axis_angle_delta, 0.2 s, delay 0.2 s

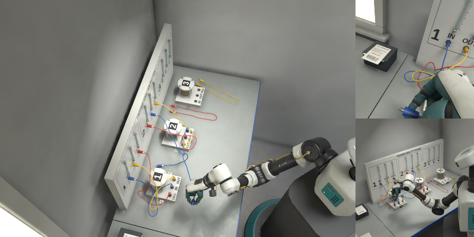R 560 -323 218, 27 30 -92, 72 -70 -1, 4, tips 15 32 125, 16 57 126, 7 45 62, -10 43 56, -22 42 51. Base. Camera 865 98 1762, -26 -46 -85, -86 51 -1

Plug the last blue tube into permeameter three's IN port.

position: 1.0 4.1 3.5; rotation: 0.49 -0.51 0.70 10.0; gripper: 0.0; thumb: 0.2 1.3 -0.4; index: 0.3 -1.4 -0.5; middle: 0.0 0.0 0.1; ring: 0.0 0.0 0.0; little: 0.0 0.0 0.0
base: 0.0 0.0 0.0
